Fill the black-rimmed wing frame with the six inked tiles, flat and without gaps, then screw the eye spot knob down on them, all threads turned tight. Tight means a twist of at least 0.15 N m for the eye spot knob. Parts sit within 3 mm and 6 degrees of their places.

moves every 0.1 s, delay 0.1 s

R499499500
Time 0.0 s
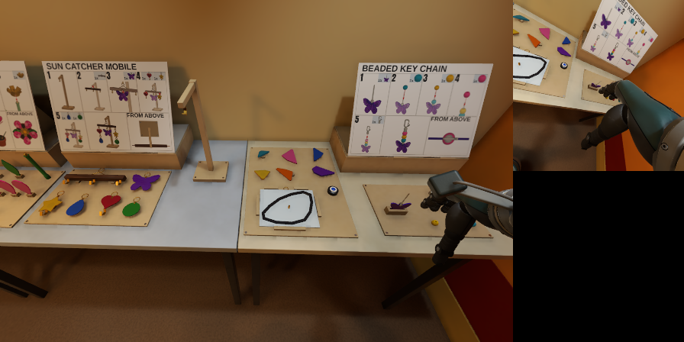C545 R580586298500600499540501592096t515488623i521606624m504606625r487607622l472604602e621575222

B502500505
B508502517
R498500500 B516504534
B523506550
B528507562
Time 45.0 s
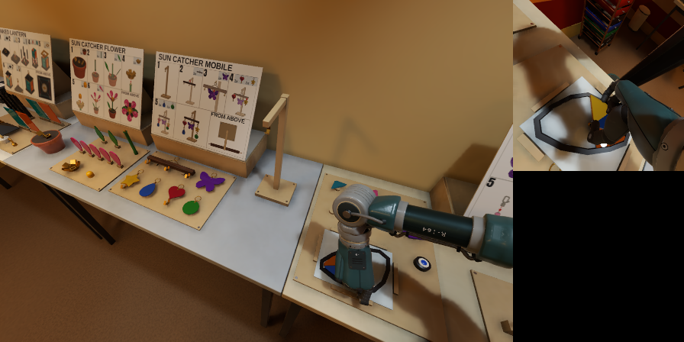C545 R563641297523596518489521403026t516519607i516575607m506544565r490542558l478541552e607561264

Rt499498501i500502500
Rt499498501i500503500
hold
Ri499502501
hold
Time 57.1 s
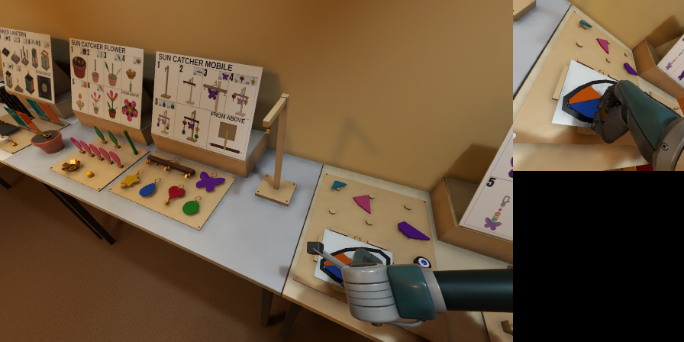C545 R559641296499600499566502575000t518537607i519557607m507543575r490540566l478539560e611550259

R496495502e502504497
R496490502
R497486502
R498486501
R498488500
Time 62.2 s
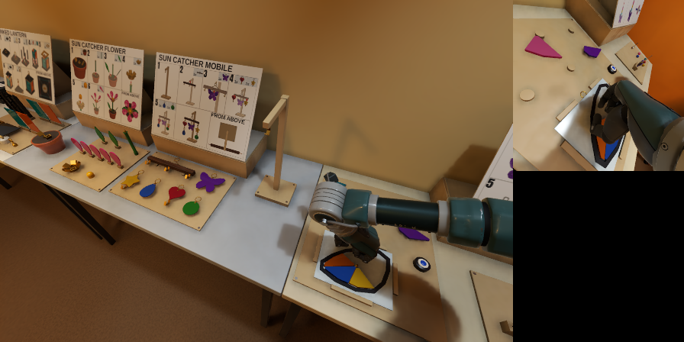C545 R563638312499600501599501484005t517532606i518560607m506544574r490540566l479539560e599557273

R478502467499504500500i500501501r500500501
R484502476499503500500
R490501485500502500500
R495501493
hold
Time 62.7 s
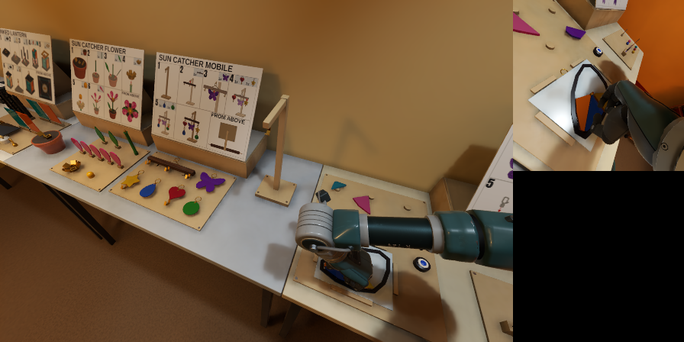C545 R555638299499600501598501478004t517533606i518561608m506544574r490540567l479539560e598560274

R498500499
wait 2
Re495479505
Re495479505
Re495479505
Re495479505
Re495479505
hold
R499501500e499498501
R500503500499500500500e498495502
R500505500e497494503
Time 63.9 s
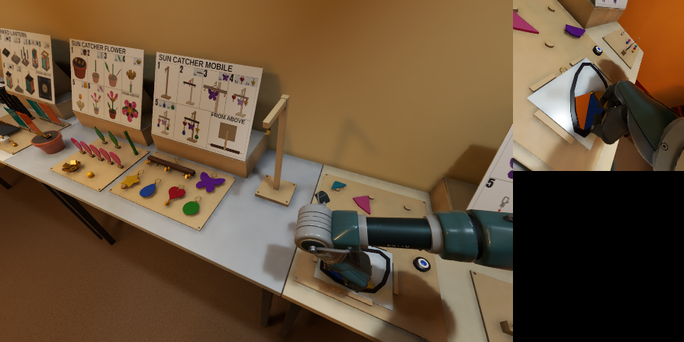C545 R554639299499600500598501478004t517533606i518561608m506544574r490540567l479539560e598560275

R499506500e497496503
R499506499e498499502
R499506499e499501501
R499505499
R499505499
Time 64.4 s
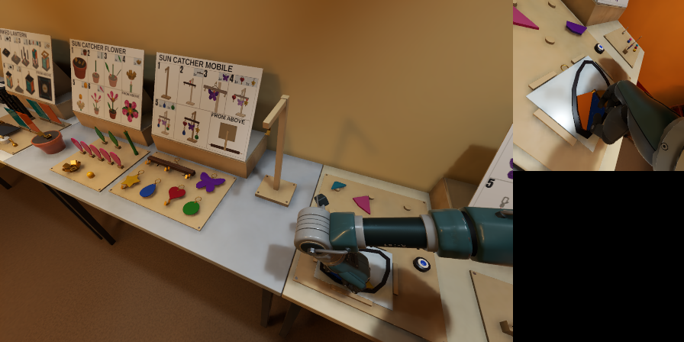C545 R555642299499600500598501478004t517533606i518561608m506544574r490540567l479539560e596559276

hold
hold
Ri499501501
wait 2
R499503499
R498501499
hold
R497501500
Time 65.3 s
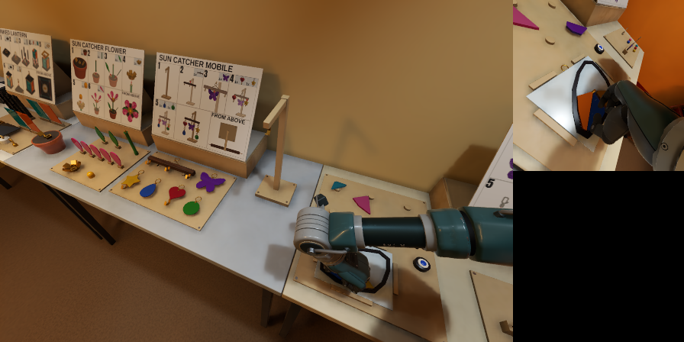C545 R555642299500600500598500478004t517533606i518561608m506544574r490540567l479539560e596559276

R496501500
R495501500
hold
hold
hold
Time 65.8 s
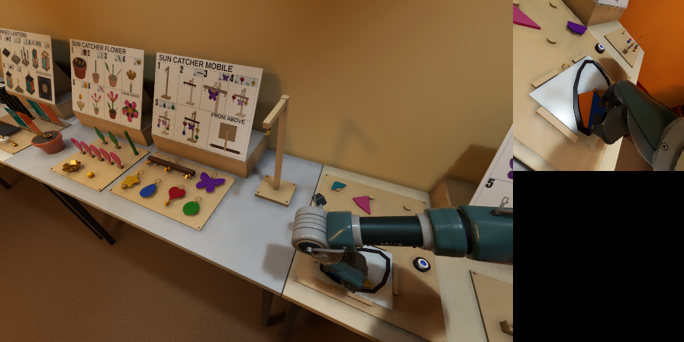C545 R554641299500600500598500478005t517533606i518562608m506544574r490540567l479539560e595559277

Ri500499500
hold
Re499497501
Ri500499500
R498499500e499493502
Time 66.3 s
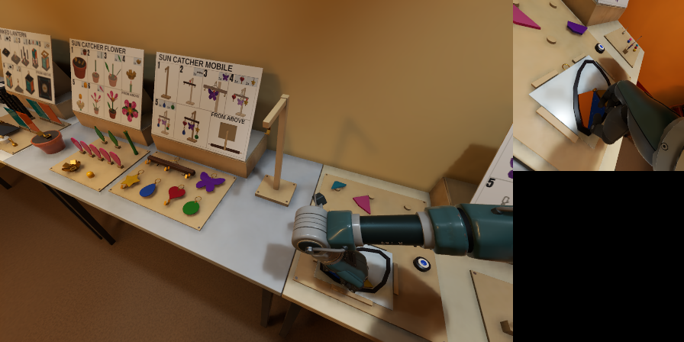C545 R553641299500600500598500478005t517533606i518562608m506544574r490540567l479539560e595557277

R499497500e497489502
R499491499e498487501
R499486499
R499486499
R499491499
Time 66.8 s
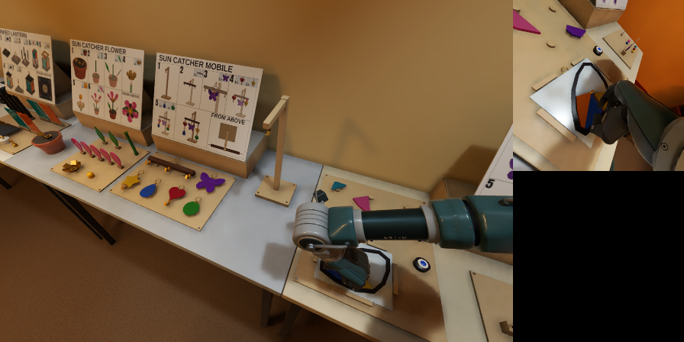C545 R553638299499600500598501478005t517533606i518561608m506544574r490540567l479539560e595553278

R499495500
hold
hold
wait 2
R499497499t500503500i500498499
R499495499500499500500t500502499i500497498r500500499l500500499
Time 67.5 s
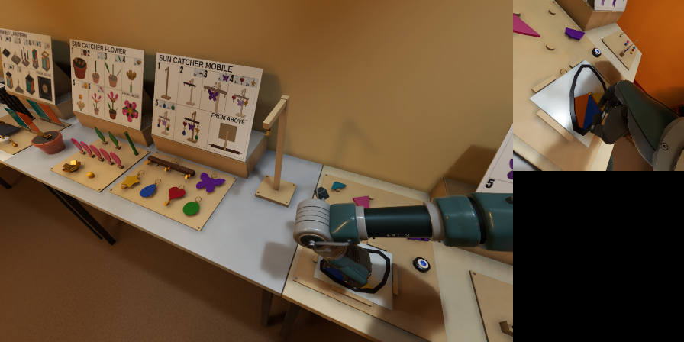C545 R553636299499600500598501478005t517533606i518561608m506544574r490540567l479539560e595551277

R500496499500494500500t500501500i500497500l501500500
R500499499500486500500t500499500i500499500l501500500
R502500498500474500500t500502499i500498499m501500499r500500498l500500499
R503500497500465500500t500503500i500498500m500500501r500500501l499500500
R504502496501458500500t500501499i500498499m501500500r499500500
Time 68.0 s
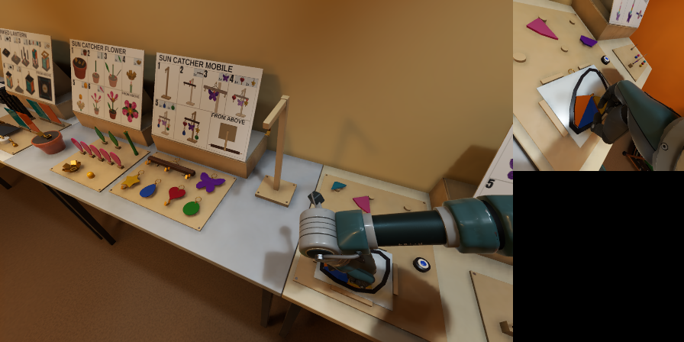C545 R554635299499600499600501506001t517535605i518559607m506543573r490540565l479539559e597549275

R504505497501456500500t500500501i500499501m500500501r500500501l500500501
R504506497500459500500t500499500i500499500l501500500e521495475
R503505497500465500500t501502499i501497499m500500498r500501498l501500498e524503471
R502503497501474500500t500499500i500499500m500500501r500501500l501500500e521507473
R501502498501483500500t500502500i500498499m500500499r500500499l500500499e516510478
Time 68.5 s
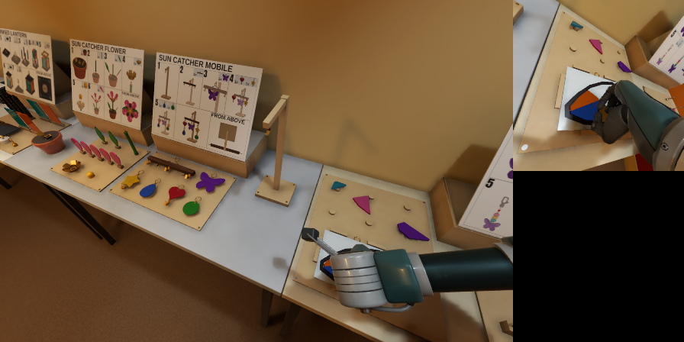C545 R557637297499600498572502570000t518536605i519556607m507543573r490541565l479539558e606545265

R500501499500492500500t500500501i500501501m500500502r500500501l500500501
Ri500501501
Rr500500501
hold
hold
R499502500
